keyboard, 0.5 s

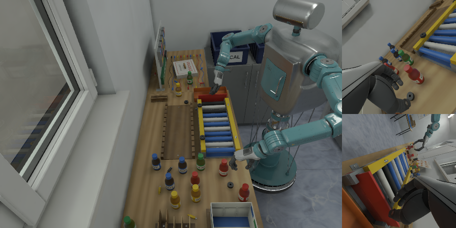R 185 904 1239, -48 88 0, -5 -3 -100, 19, tips 16 29 125, 22 63 126, 5 64 126. L 236 889 627, 0 100 0, 99 0 -17, 34, tips 15 -22 124, 21 -71 125, 4 -71 125. Base. Camera 1013, -6 65 75, 100 9 0

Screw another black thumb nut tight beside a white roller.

R> a95 r15 w17 k4 e7 l15 z5 thumb -1 0 0 index -1 1 0 L> a25 f36 s9 x1
